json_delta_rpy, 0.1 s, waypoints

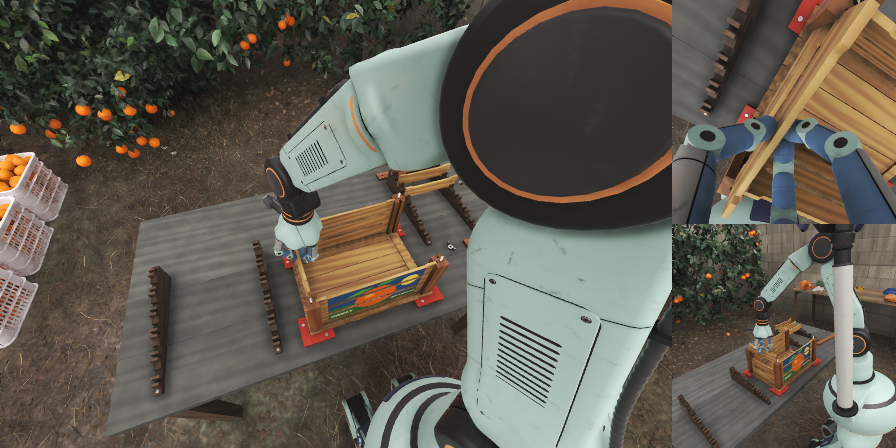R 377 162 195, 4 6 -100, 2 -100 -6, 2, tips 0 -15 146, 5 3 147, -6 3 146. Base. Head -18 52. Camera 44 186 721, 59 -20 -79, -32 -95 0

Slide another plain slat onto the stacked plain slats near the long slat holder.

{"arm": {"position": {"x": 0.0, "y": 0.0, "z": -26.6}, "rotation": {"roll": 0.2, "pitch": 0.6, "yaw": -0.2}, "grip": 0.01, "thumb": {"thumb_x": 0.0, "thumb_y": 12.4, "thumb_z": -6.1}, "index": {"index_x": -16.7, "index_y": -10.1, "index_z": -11.9}, "middle": {"middle_x": 15.1, "middle_y": -8.0, "middle_z": -10.9}}, "base": {"forward": -0.4, "left": -0.6, "turn_left": 0.0}, "head": {"pan": 0.9, "tilt": -0.1}}
